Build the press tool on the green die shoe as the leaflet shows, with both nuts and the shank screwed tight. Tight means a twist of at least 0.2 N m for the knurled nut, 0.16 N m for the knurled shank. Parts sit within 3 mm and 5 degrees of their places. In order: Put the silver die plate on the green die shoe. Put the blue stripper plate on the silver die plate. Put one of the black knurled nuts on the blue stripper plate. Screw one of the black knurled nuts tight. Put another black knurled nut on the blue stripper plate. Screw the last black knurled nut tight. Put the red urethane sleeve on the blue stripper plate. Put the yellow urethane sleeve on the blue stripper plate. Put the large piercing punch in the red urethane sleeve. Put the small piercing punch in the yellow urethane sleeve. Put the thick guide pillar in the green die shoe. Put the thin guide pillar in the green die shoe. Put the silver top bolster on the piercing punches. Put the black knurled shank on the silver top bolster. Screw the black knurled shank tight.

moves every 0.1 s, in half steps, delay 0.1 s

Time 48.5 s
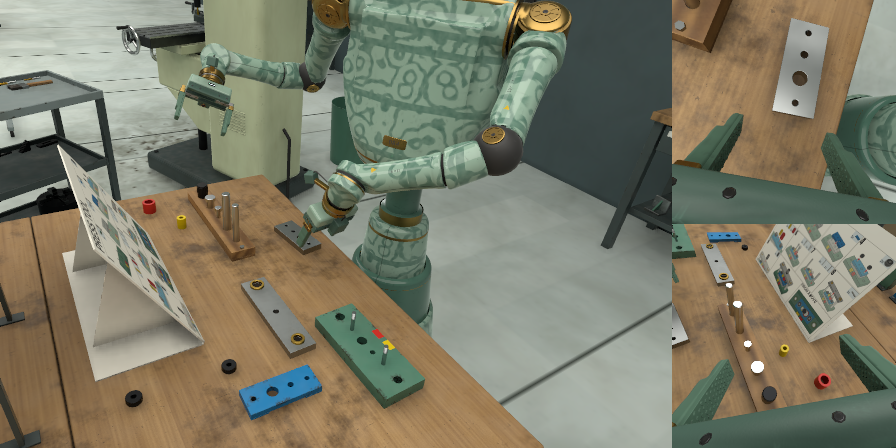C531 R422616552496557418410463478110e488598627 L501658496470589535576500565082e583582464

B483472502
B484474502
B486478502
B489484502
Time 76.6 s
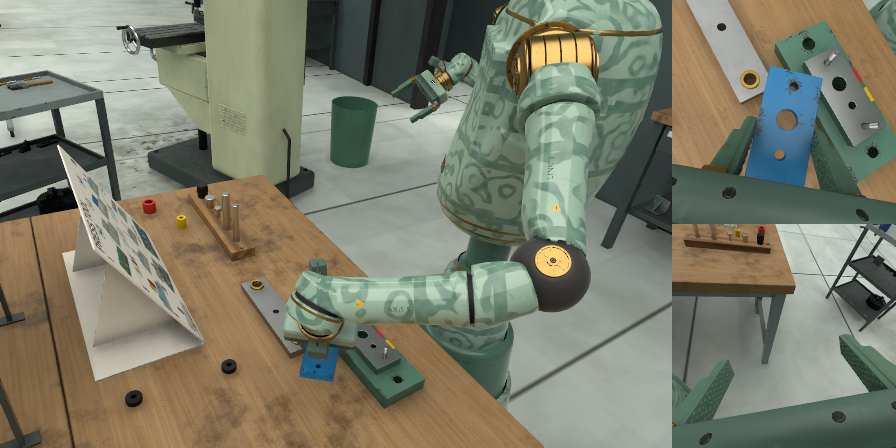C531 R561616623420557480454463581110e652598581 L509653404502587550600500495056e577584371

L501494502500452500500
L501492502500452500500e544502500
L501492502500454500500e545506504
L503494500500454500500e542504504
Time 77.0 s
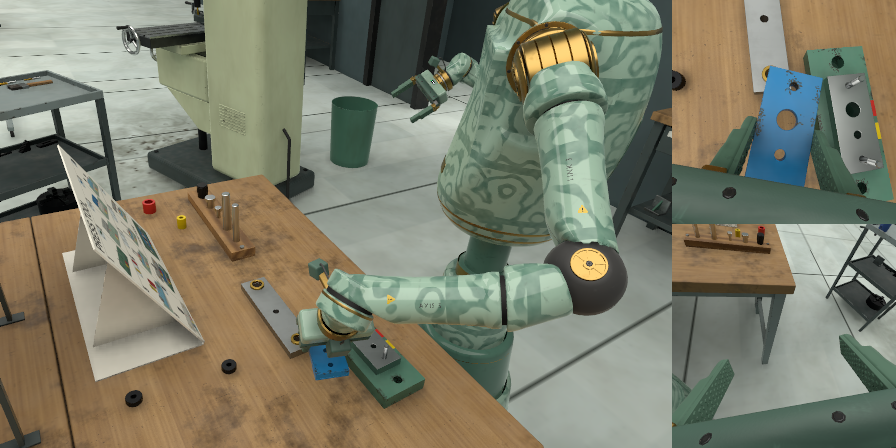C531 R561616623420557480454463581110e652598581 L509653404484587547595500532056e587583370

L510492503501456502500
L535486514501472502500
L560480525500490500500
L559484526
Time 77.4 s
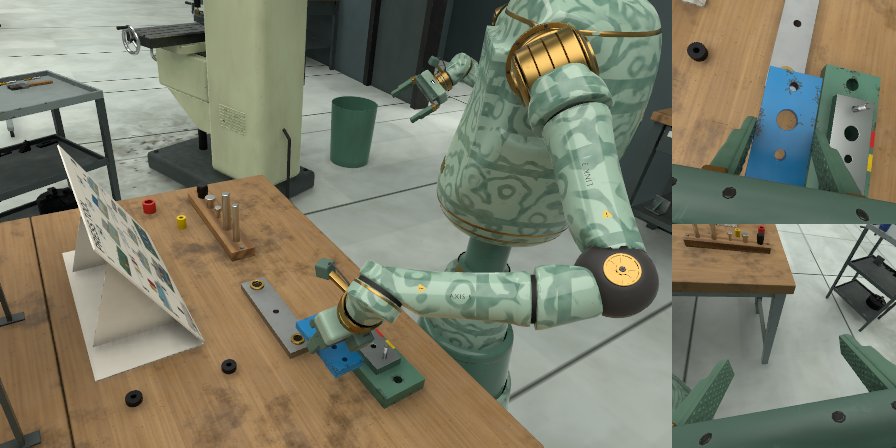C531 R561616623420557480454463581110e652599581 L512652406470586540581501559056e598583371

L541490519
L520494510
hold
hold
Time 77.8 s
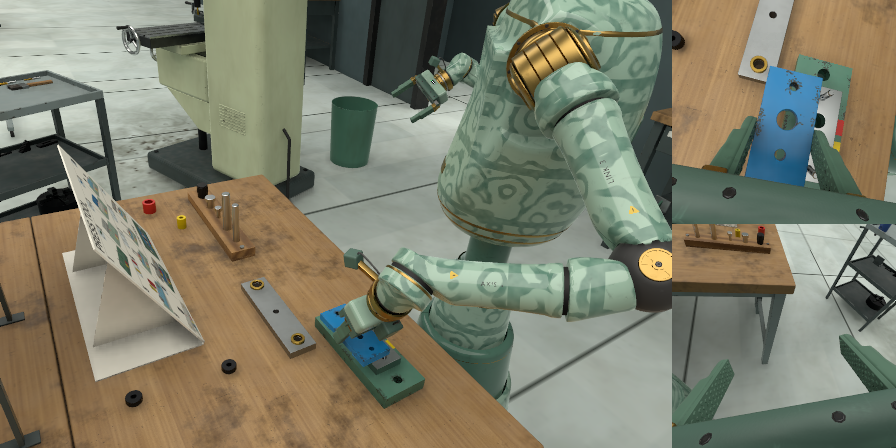C531 R561616623420557480454463581110e652599581 L522650410470587540581501559056e606581371

hold
L512496513
L523496528501500502500
L531498536
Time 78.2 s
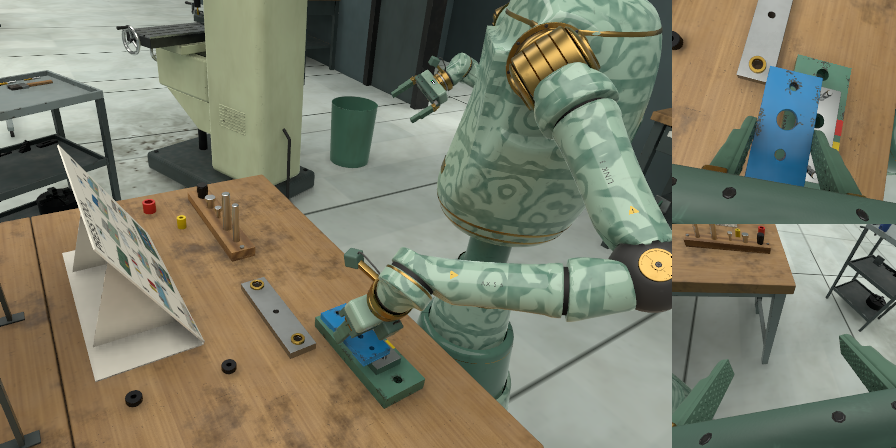C531 R561616623420557480454463581110e652599581 L522650411470587540581500559056e607581371

L532502541503502500500
L525506531
L516508518
L509504509
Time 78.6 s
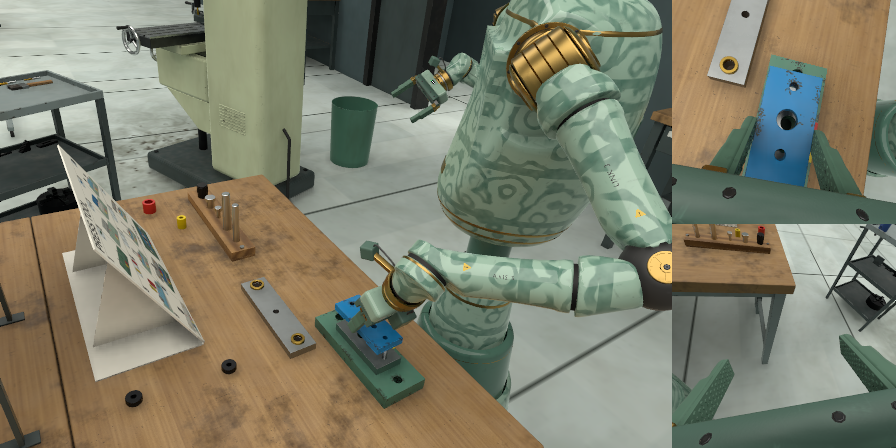C531 R561616623420557480454463581110e652599581 L529651418470586541581500558056e612583375

hold
hold
hold
L500498500
L500500500
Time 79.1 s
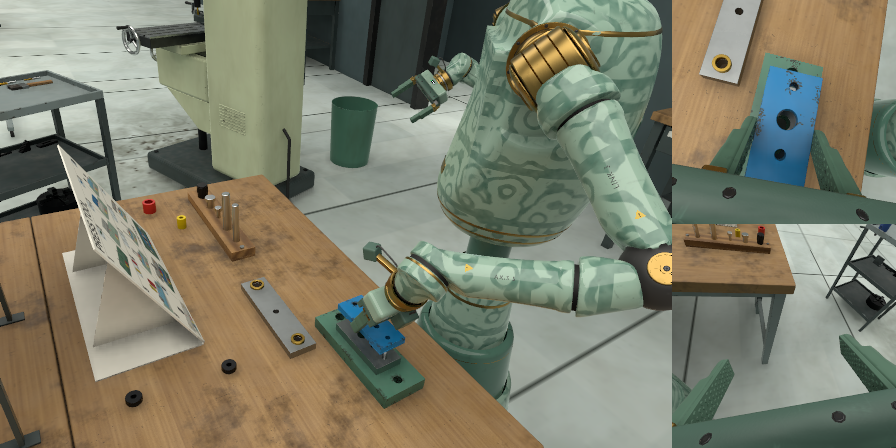C531 R561616623420557480454463581110e652599581 L530652419470586541581500558056e612583375

L502504499
L503508500
L501514502
L500520500
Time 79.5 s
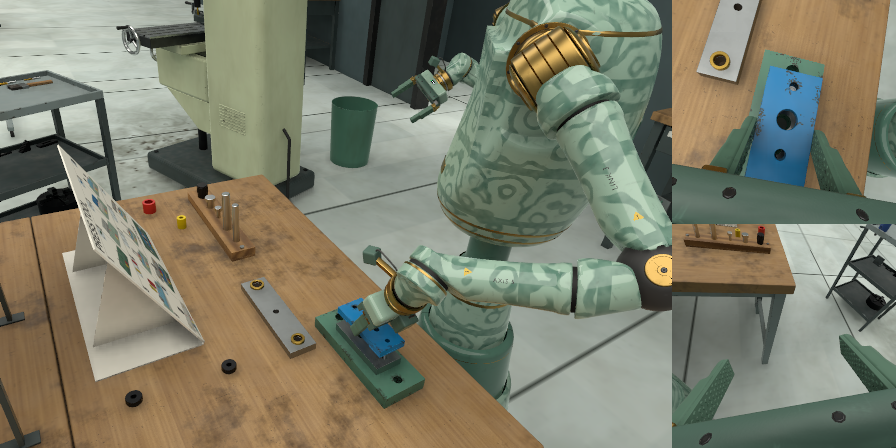C531 R561616623420557480454463581110e652599581 L530655420470586541581500558056e612584376

L500522500
L501522502
L500518500
L500508500
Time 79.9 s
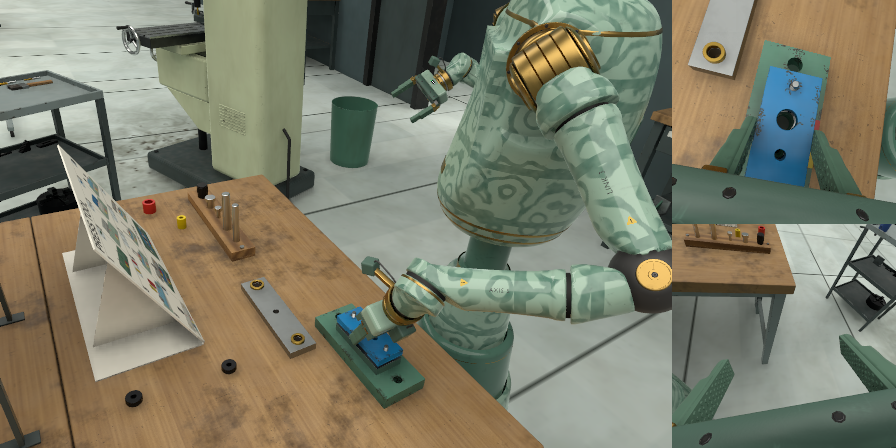C531 R561616623420557480454463581110e652599581 L530660419470586541581500558056e612587378

hold
L500498500
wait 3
L501502502500500500512
hold
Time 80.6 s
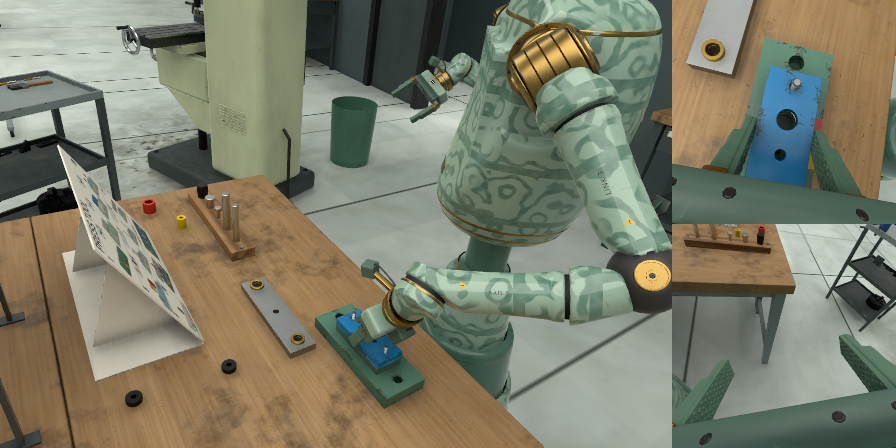C531 R561616623420557480454463581110e652599581 L530661419470586541581500558056e612588379

hold
hold
L500496497
L499478498
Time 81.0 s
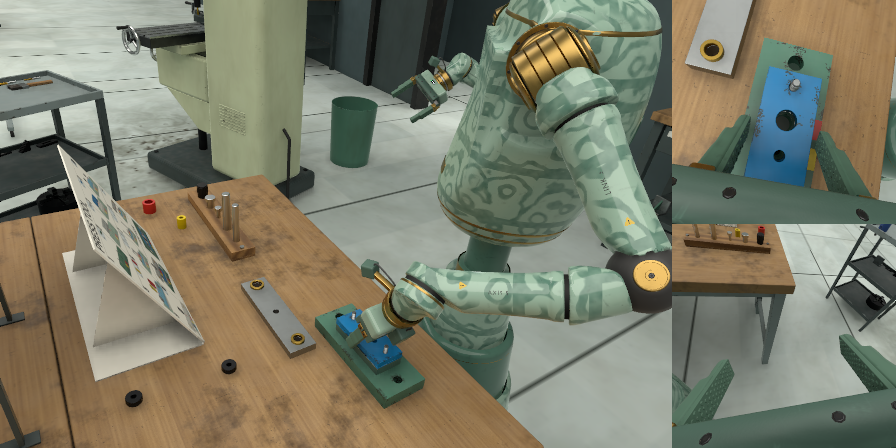C531 R561616623420557480454463581110e652599581 L530661420470586541581500558068e612588379

L493460498498502497481
L461458491491508494500
L427470481485512489500e402496467
L400488474479512485500e367504478
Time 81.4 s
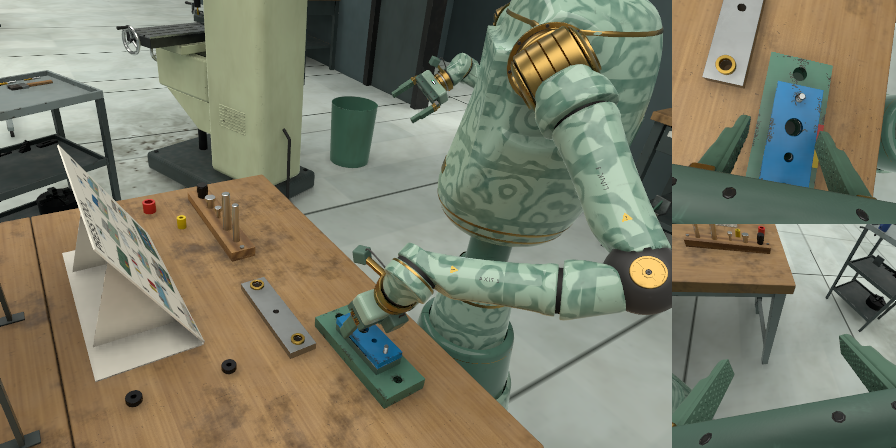C531 R562616623420557480454463581110e652599581 L524654418474589538583500555068e607585374

L386504469477514485500e356510496
L382512467473514487500e361518520
L382514467473514487500e370526543
L382516467475514489500
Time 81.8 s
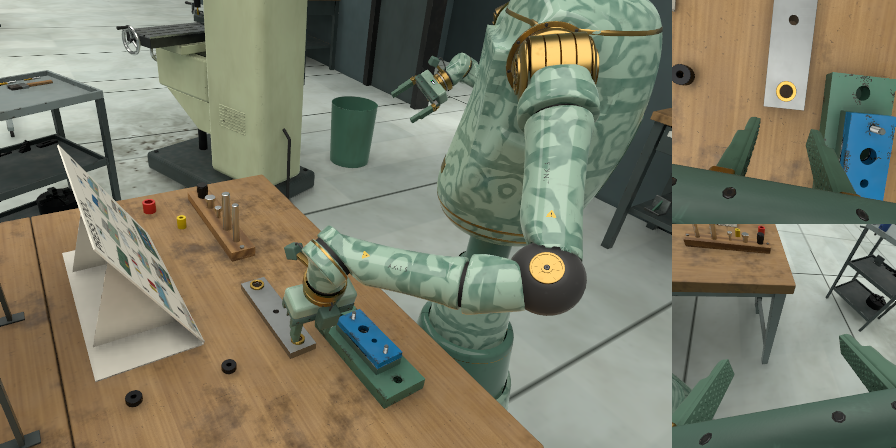C531 R561616623420557480454463581110e652598581 L500655412488597523589500546049e577588374

L383516469476516490500
L394514473477514492500
L410512479478512494500
L435506485483508497500
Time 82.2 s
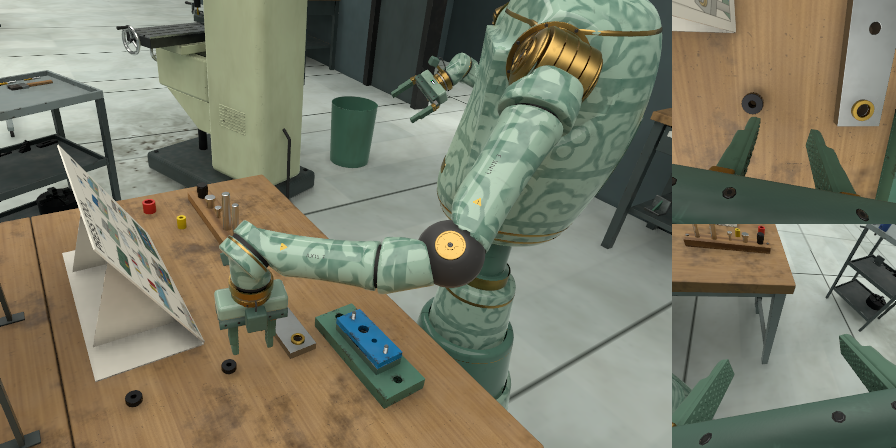C531 R561616623420557480454463581110e652598581 L476659405499600507593499537049e550591389

L460502492489506498500
L480502497
hold
hold
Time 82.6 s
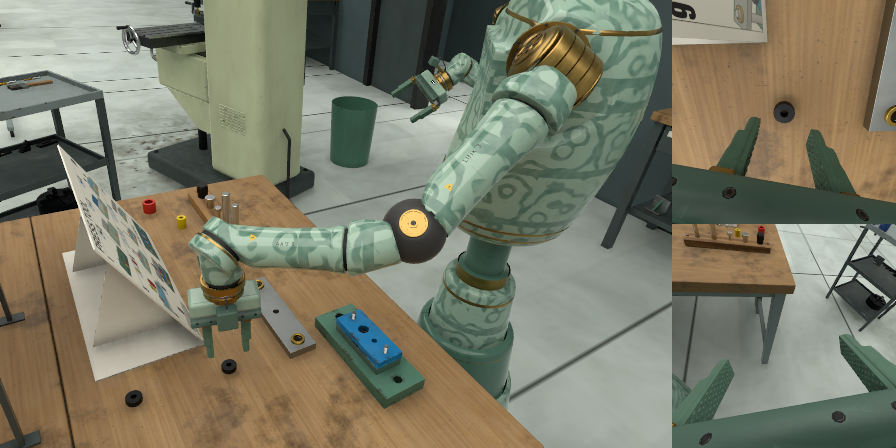C531 R561616623420557480454463581110e652598581 L468660403501600501594499534049e539589398

hold
L500524503500500500493
L501548504
L502550503
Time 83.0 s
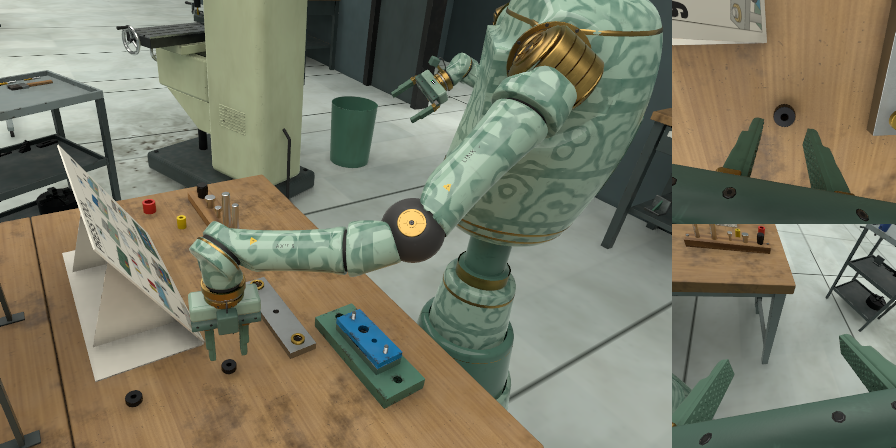C531 R562616623420557480454463581110e652598581 L468663403501600501594499534042e538589399

L501540502
L501530502
L500522500
L500512500500500503500
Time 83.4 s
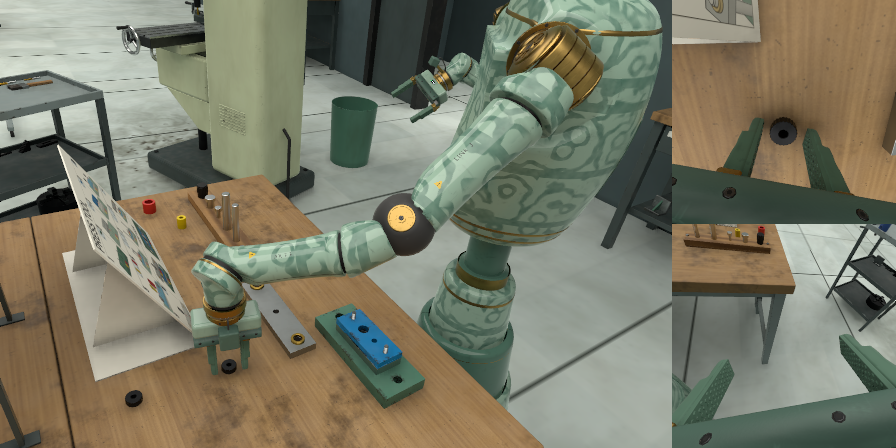C531 R561616623420557480454463581110e652598581 L468672404501600501594499534042e536590404

hold
L502500499
hold
L500500500500500500481
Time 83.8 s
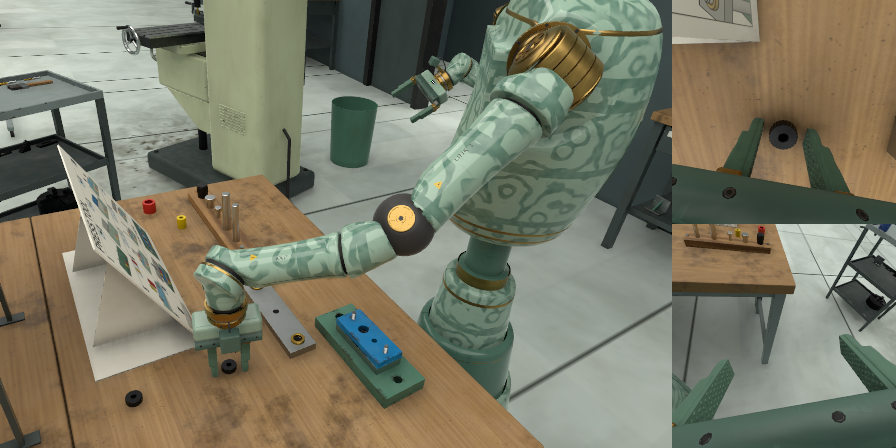C531 R561616623420557480454463581110e652598581 L468673404500600500594500534042e536591405

hold
hold
hold
L500496500
L501478502500502500495
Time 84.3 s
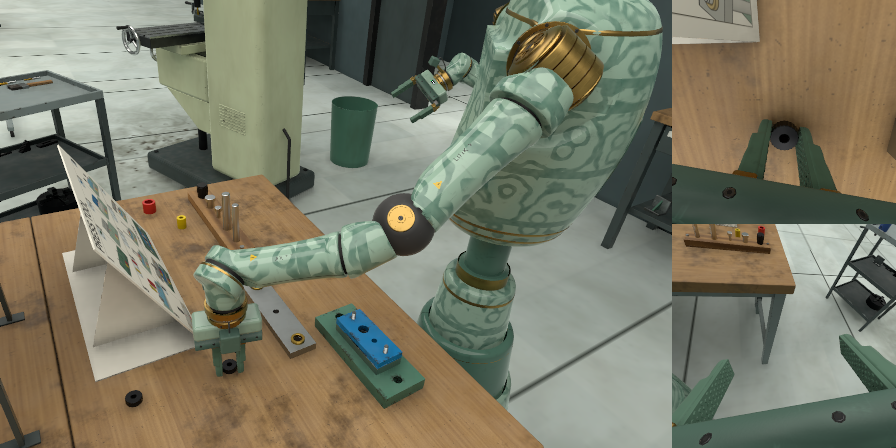C531 R561616623420557480454463581110e652598581 L468673404500600500594500534026e536591405

L507456502500506500500
L532442514500518500500
L560436528502530499500
L585440539502536499500
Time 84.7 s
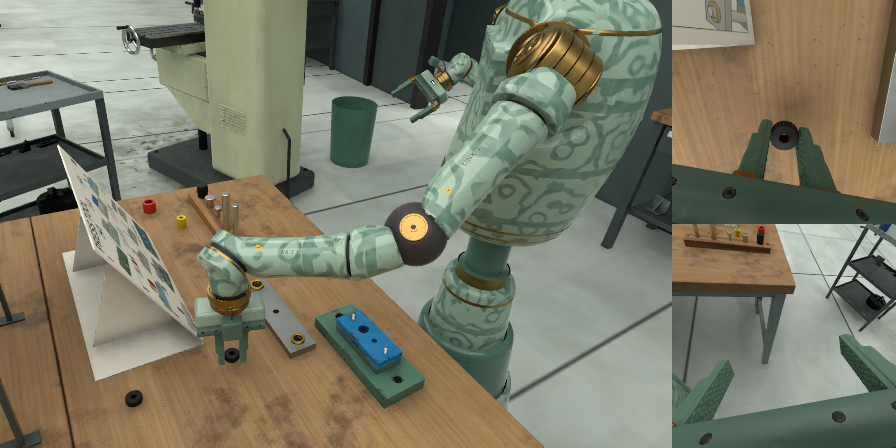C531 R561616623420557480454463581110e652598581 L471665405499600500596501527026e542592398

L599450544500538497500
L605462549502540496500
L608470550502540496500
L609480552502540496500
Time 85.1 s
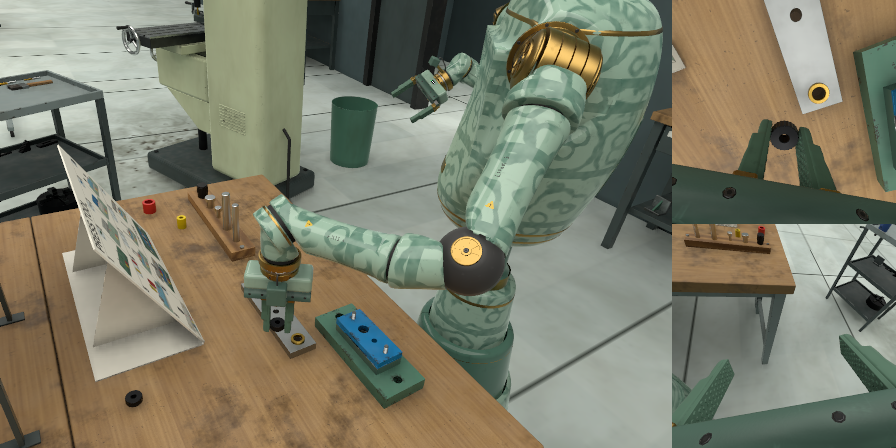C531 R561616623420557480454463581110e652598581 L491653414498600500600502499026e557590383

L609488552500540497500
L599498547500536497500
L583506539500530497500
L559510526500522497500
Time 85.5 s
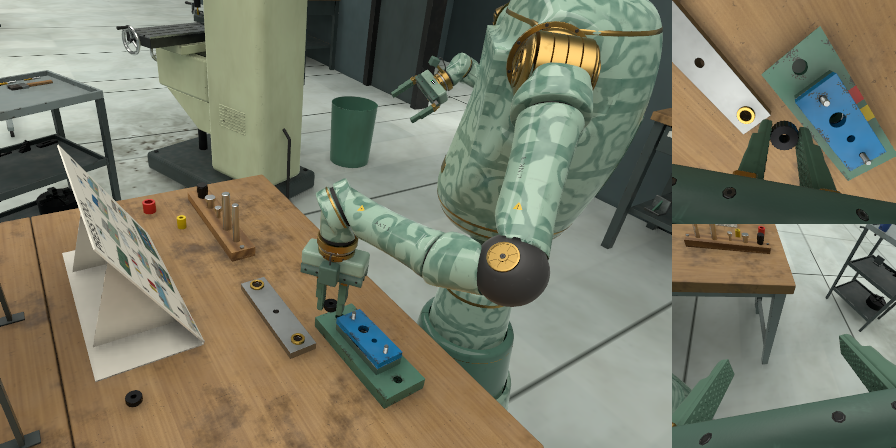C531 R562616623420557480454463581110e652598581 L514651425499600500595501470026e567587376

L537510517502514499500
L519506509
hold
L501500502
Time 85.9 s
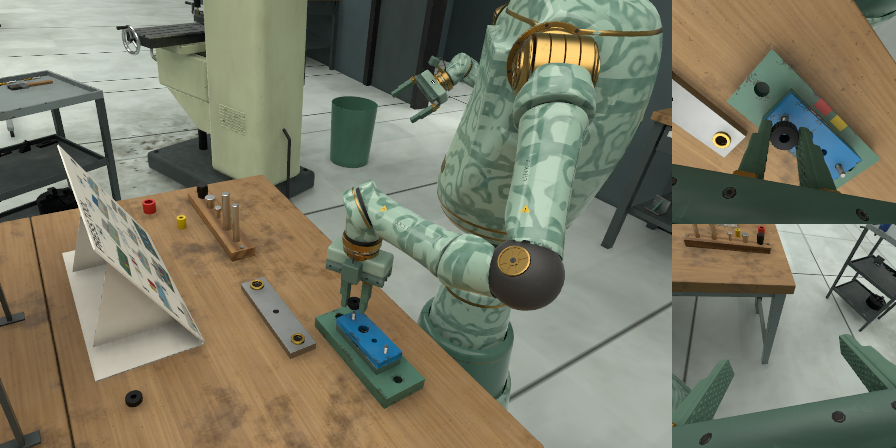C531 R561616623420557480454463581110e652598581 L523653429500600500591500459026e571587375

hold
L500500500
L500504497
L500510497
L500514500
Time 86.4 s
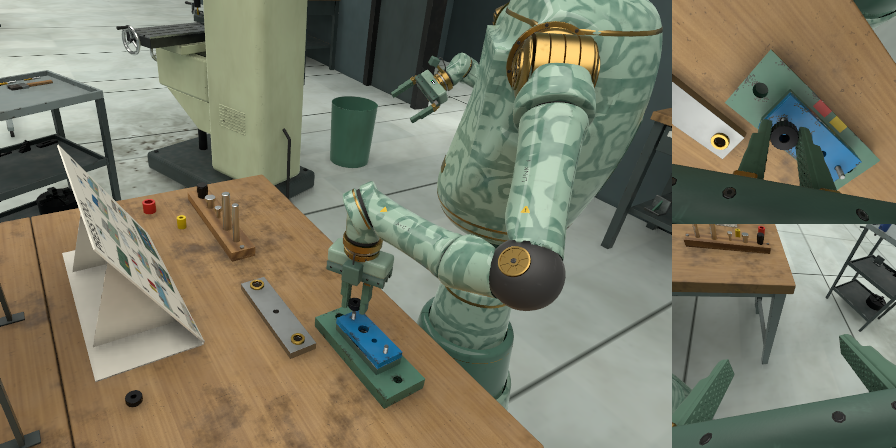C531 R561616623420557480454463581110e652598581 L523653429500600500591500460026e571587375

L500514500
L500512500
L500512500
L500512500
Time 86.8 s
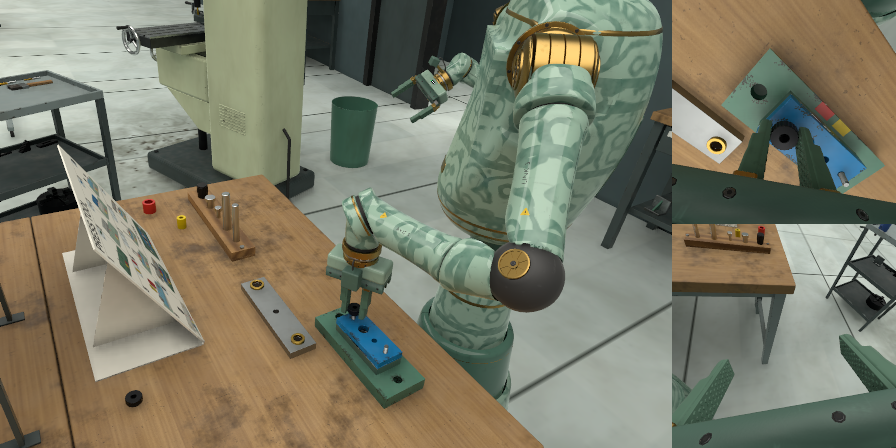C531 R561616623420557480454463581110e652598581 L523657429500600500591500460026e572589376

L500508500
L501504502
hold
hold
L501500502500548500500
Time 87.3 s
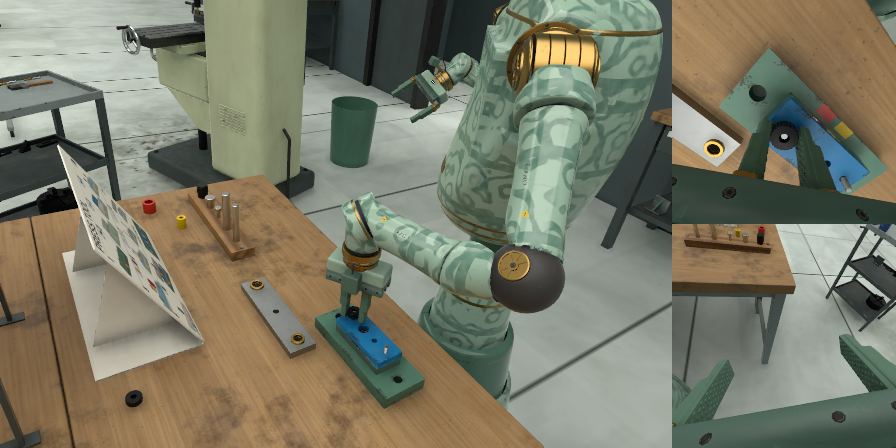C531 R561616623420557480454463581110e652598581 L523658429500600500591500460026e572590377

L500500500502596499500
L500498500502612499500
L500498500500612500500e488488494
L502498499500614500500
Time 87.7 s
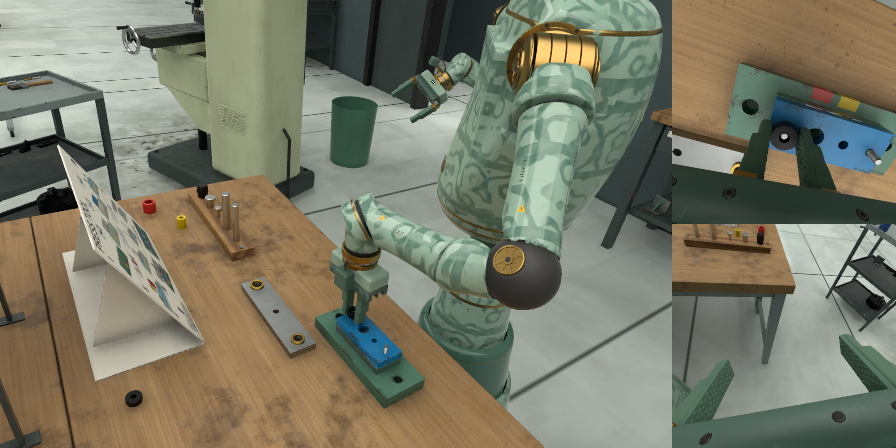C531 R561616623420557480454463581110e652598581 L523658429500600500556500417026e569587375

L502498499500612500500
L502498499499612498500
L502498499499614498500
L500498497502614499500
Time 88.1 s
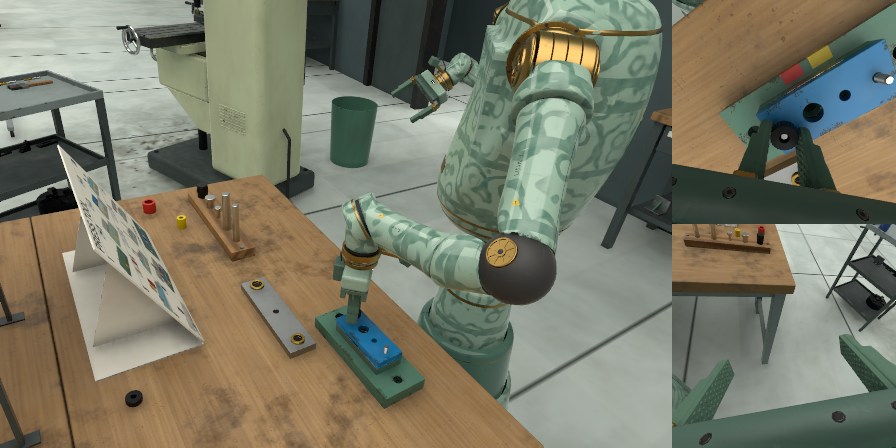C531 R561616623420557480454463581110e652598581 L523658429500600500473500404026e567584374

L500500497502612499500
L500500497500612500500e493494498
L500500497500614500500
L499500496500614500500
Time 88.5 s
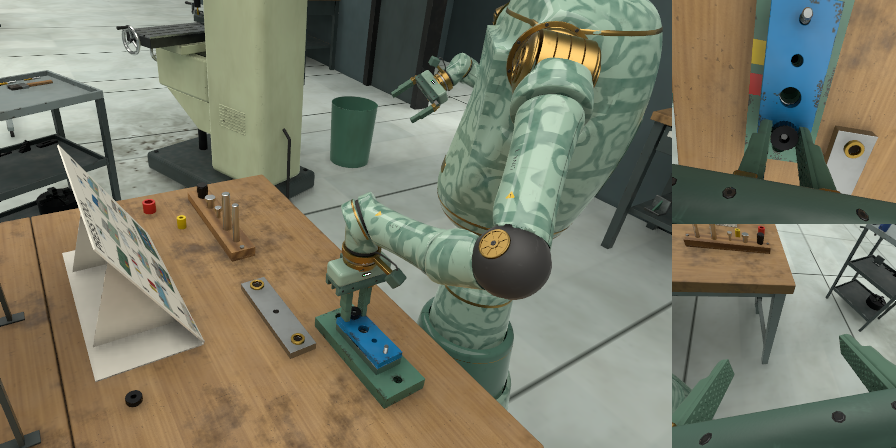C531 R562616623420557480454463581110e652598581 L523658429500600501410500457026e564582373

L499500496500612500500
L499500496500614500500
L499500496500612500500
L498500497500612500500
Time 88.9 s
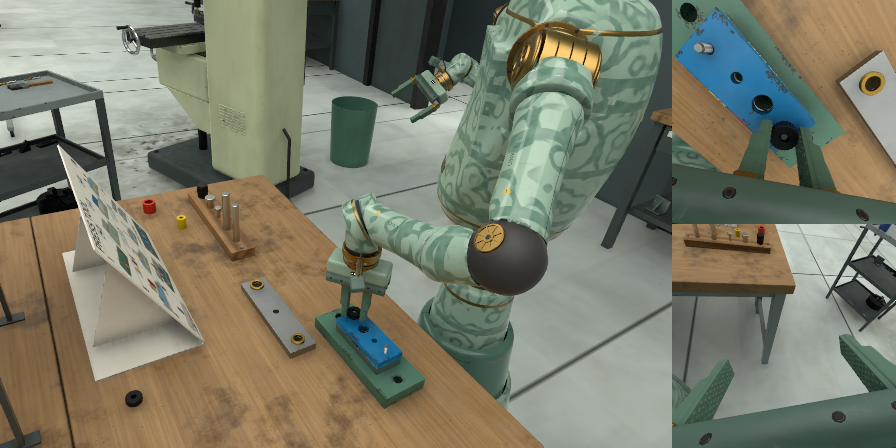C531 R562616623420557480454463581110e652598581 L524658429500600501409500541026e562580372

L499500498500612500500
L499500498500612500500
L499500498500614500500
L499500498500614500500
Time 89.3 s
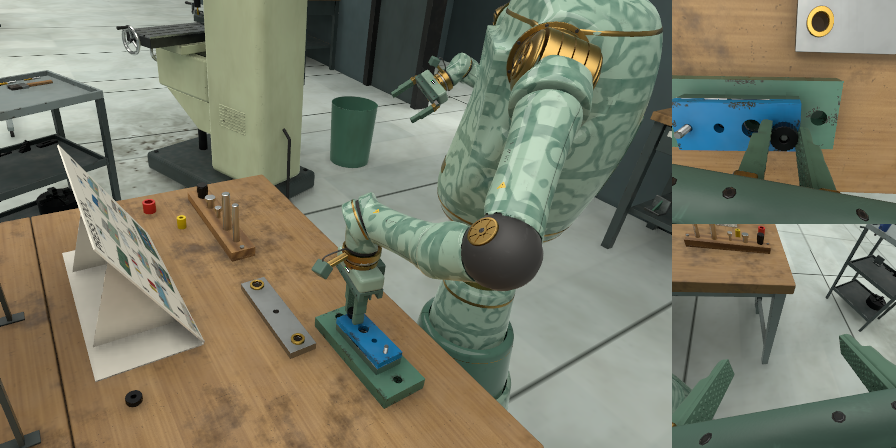C531 R562616623420557480454463581110e652598581 L523658429500600500471500596026e560578372

L499500498502614499500e497496500
L499500498502612499500
L499500498500612500500
L499500498502614499500
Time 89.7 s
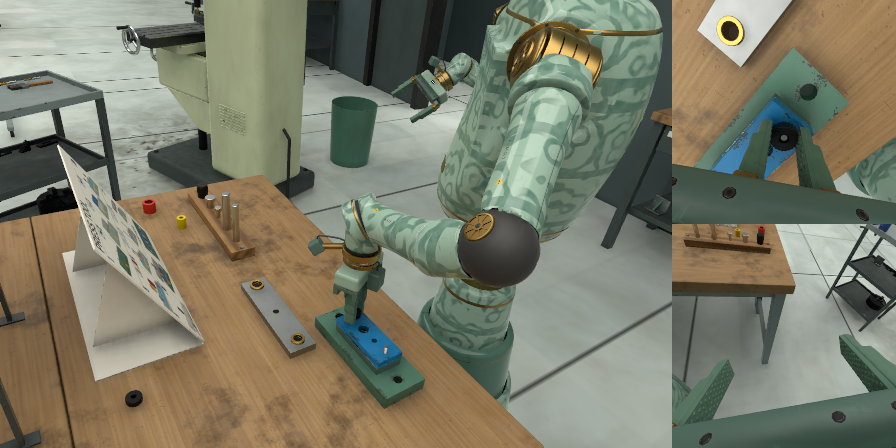C531 R562616623420557480454463581110e652598581 L523658429500600500554500584026e558576372

L499500498502598499510
L499500498500518500509
L500500500500432500500
L500498500500392500500
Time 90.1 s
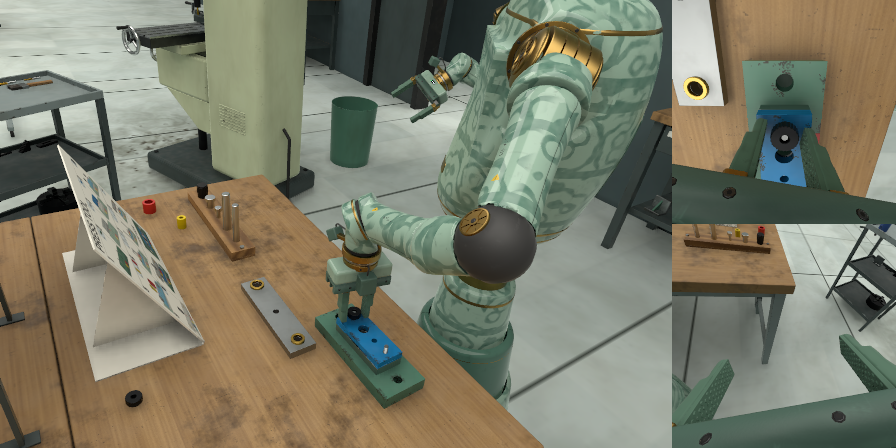C531 R561616623420557480454463581110e652598581 L523658429500600500590500543035e557575371

L501498502500384500500
L501500502498386501500
L502500499498386501500
L500500500498386501500
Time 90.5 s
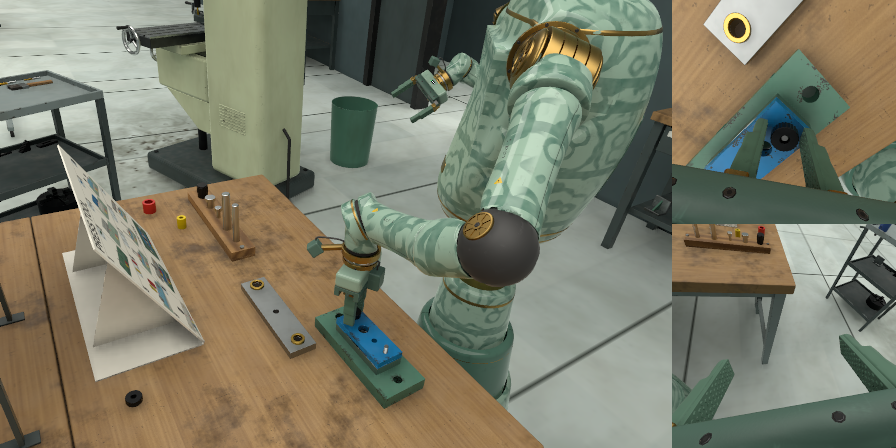C531 R561616623420557480454463581110e652598581 L523658429500600500529500596035e559576372

L500500500500386500500e512512503
L500500500500386500500
L500500500498386501500
L500500500498386501500
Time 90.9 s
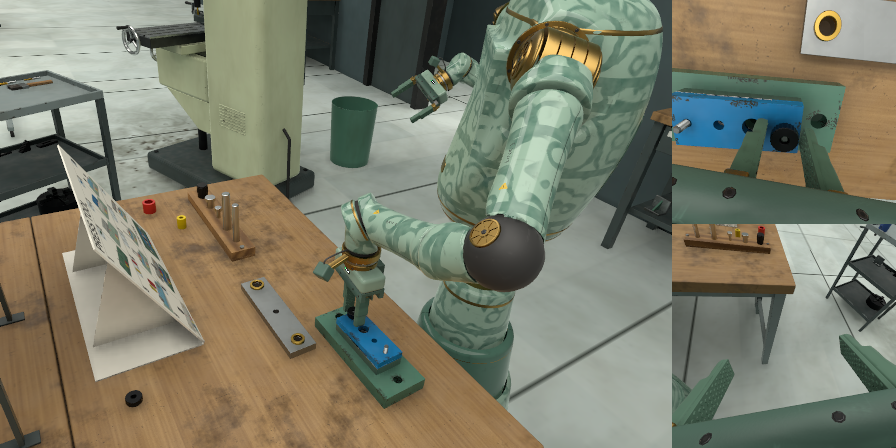C531 R561616623420557480454463581110e652598581 L523658429500600500445500584035e561578372

L500498500498386501500
L500498500500386500500
L500500500500388500500
L500500500497388500500
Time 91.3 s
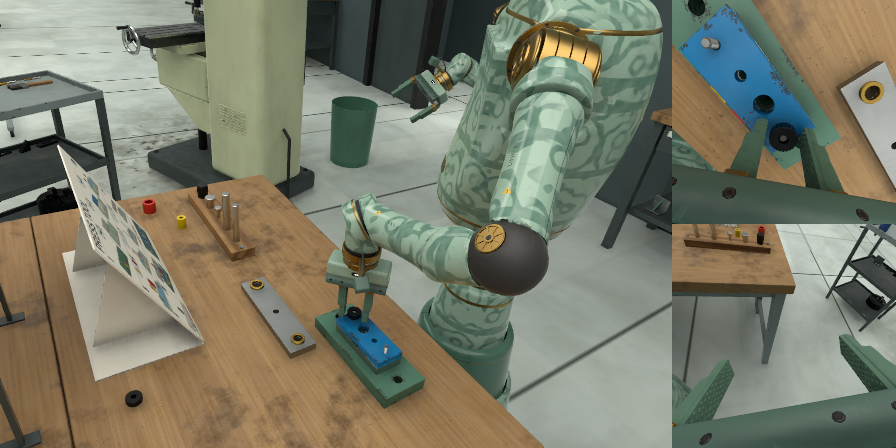C531 R561616623420557480454463581110e652598581 L523658429500600500401500512035e563580372

L500500500497386500500
L500500500500386500500e515516504
L500500500500386500500
L502500499498388501500
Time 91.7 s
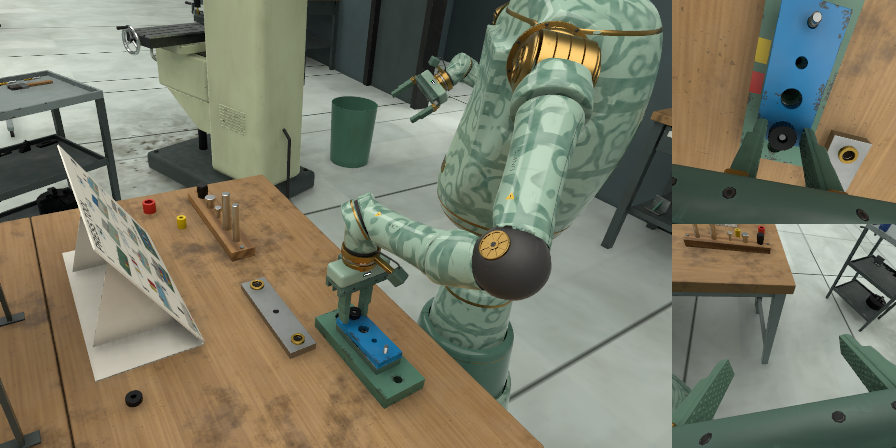C531 R561616623420557480454463581110e652598581 L523658429500600500427500432035e565583373

L500500500498388501500
L500498500498386501500
L500498500500386500500
L501500502500386500500
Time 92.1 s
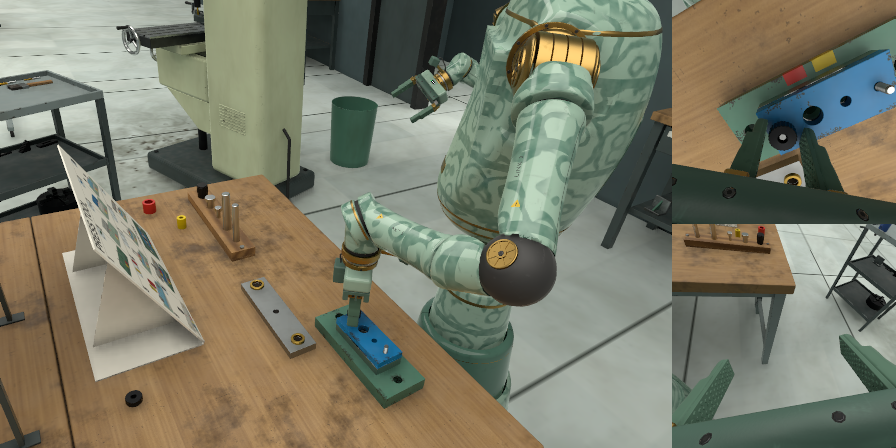C531 R561616623420557480454463581110e652598581 L523658429500600500504500400035e568585374

L500500500498386501500e520518510
L500500500498386501500
L503500500500402500488
L500500500500482500500
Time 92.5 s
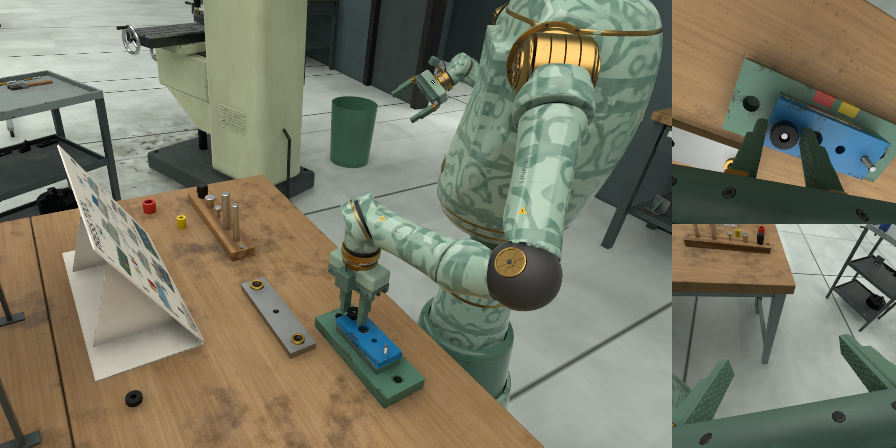C531 R561616623420557480454463581110e652598581 L523658429500600500579500438035e571589376

L500500500500570500500
L500500500500608500500
L500500500500614500495
L500500500502614499500
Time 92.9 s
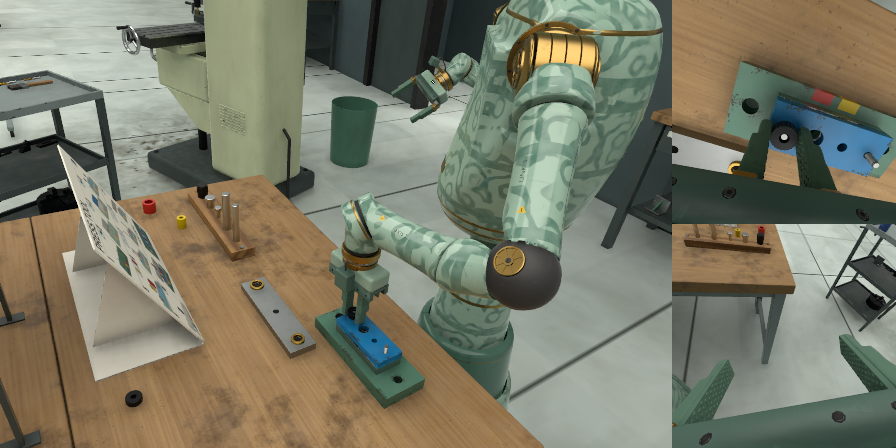C531 R561616623420557480454463581110e652598581 L523658429500600500559500419026e570587375

L502500499502616499500e491490494
L502500499500614500500
L502500499500612500500
L500500497502614499500
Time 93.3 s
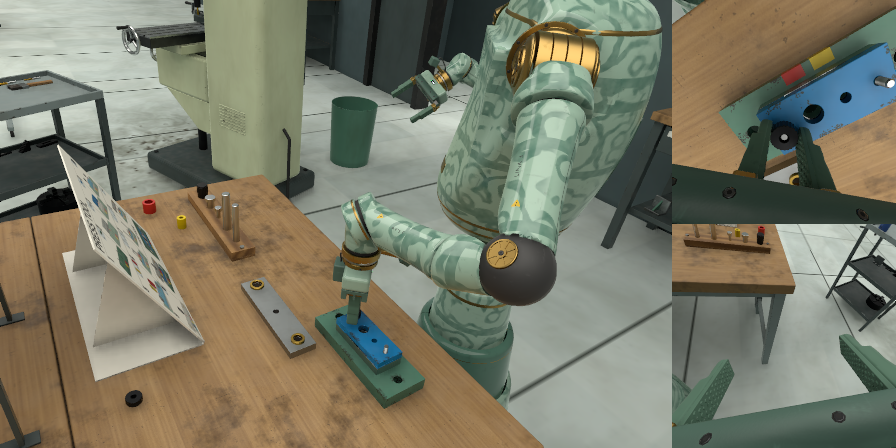C531 R561616623420557480454463581110e652598581 L523658429500600500476500403026e567585374

L500500497502614499500
L500500497500614500500
L500500497500616500500
L500500497500614500500
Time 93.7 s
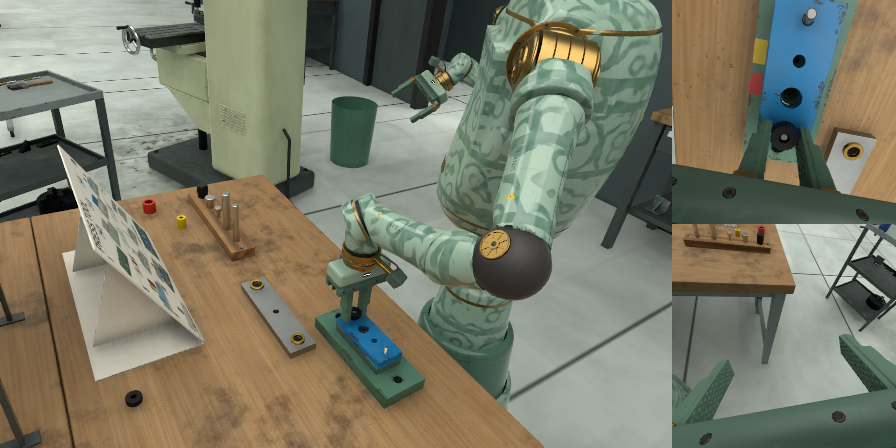C531 R561616623420557480454463581110e652598581 L523658429500600500411500455026e564582373

L499500496500614500500
L499500496500614500500
L499500496500614500500e494496499
L498500497500614500500
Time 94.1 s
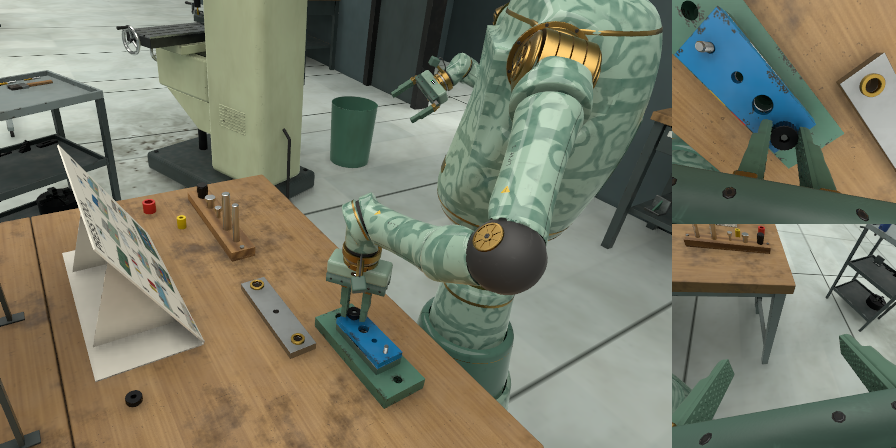C531 R562616623420557480454463581110e652598581 L524658429500600500408500539026e562579372

L499500498500614500500
L499500498500612500500
L499500498500614500500
L499500498500614500500
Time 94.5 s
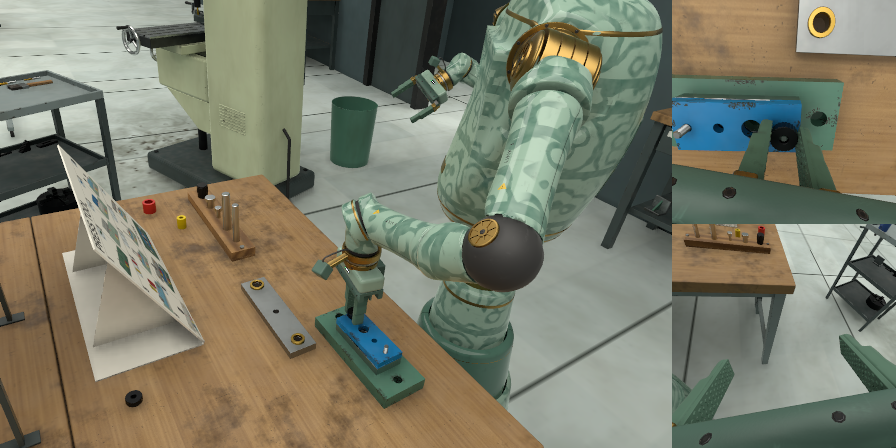C531 R561616623420557480454463581110e652599581 L523659429500600500470500595026e560578372

L499500498502614499500
L499500498502614499500
L499500498500614500500
L499500498500614500500
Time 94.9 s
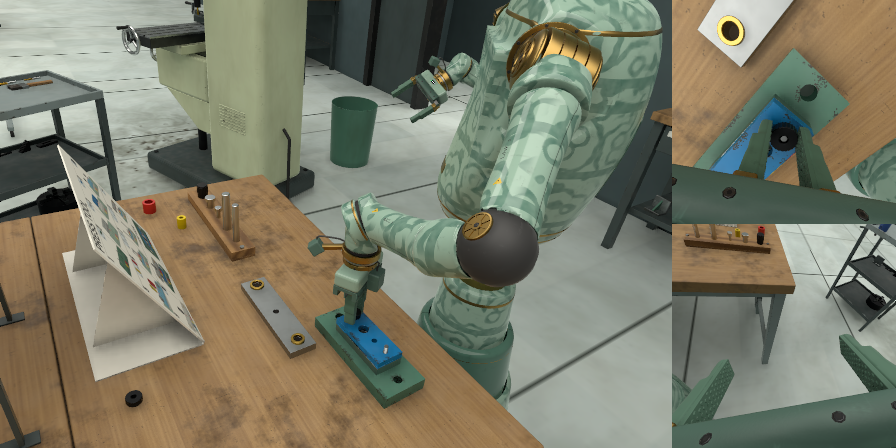C531 R561616623420557480454463581110e652599581 L523659429500600500553500585026e558576372

L499500498502606499500
L500500497502566499500
L500500497500524500500
L499500498500504500500
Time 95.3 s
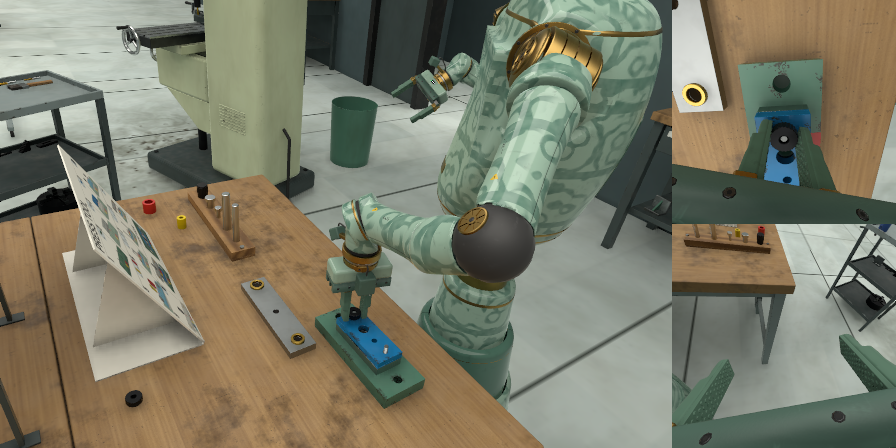C531 R561616623420557480454463581110e652599581 L523659429500600500596500529026e557575371

hold
L499500498500492500510
L499500498500452500509
L499500498500408500500
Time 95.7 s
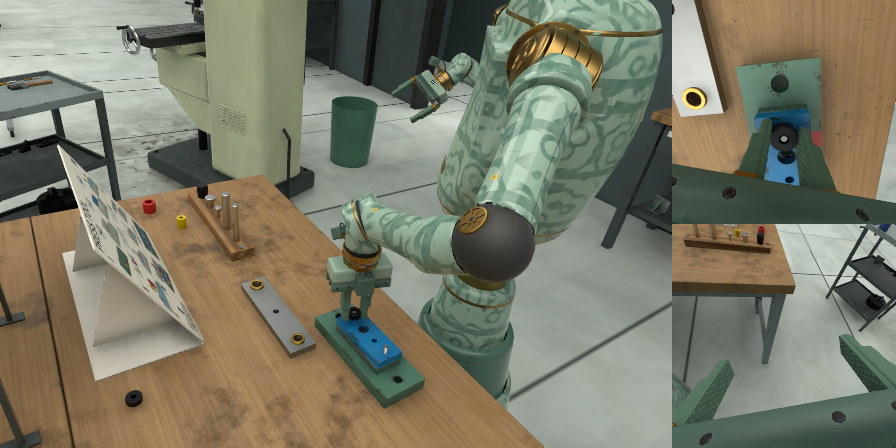C531 R562616623420557480454463581110e652599581 L523659429500600500596500529026e557575371

L502500499500388500500e513510501
L500498500498386501500
L501500502498386501500
L500500503500386500500
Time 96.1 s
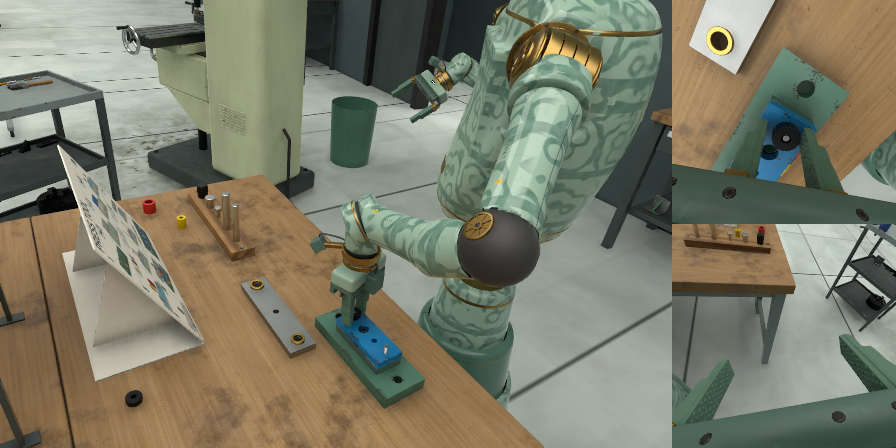C531 R561616623420557480454463581110e652598581 L523659429500600500548500587035e559576371

L500500500500386500500
L502500499498386501500
L500498500498386501500
L500498500500386500500
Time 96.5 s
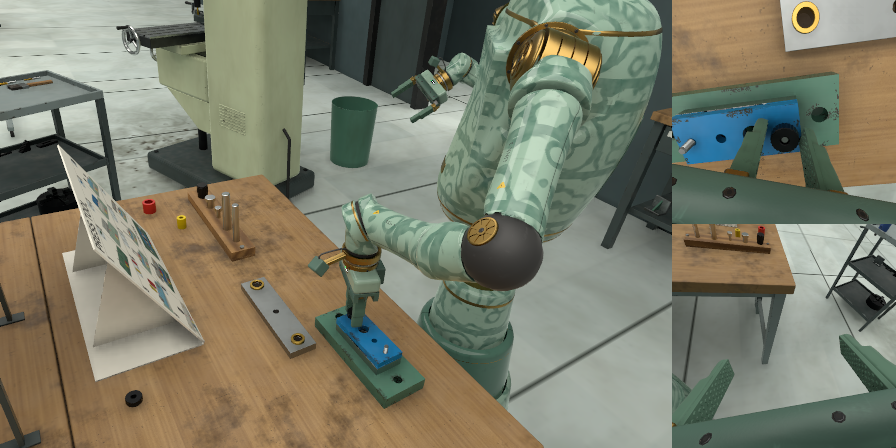C531 R561616623420557480454463581110e652598581 L523659429500600500465500594035e560578372

L500500500500386500500
L500500500497386500500
L500500500497386500500e512516506
L500500500500386500500
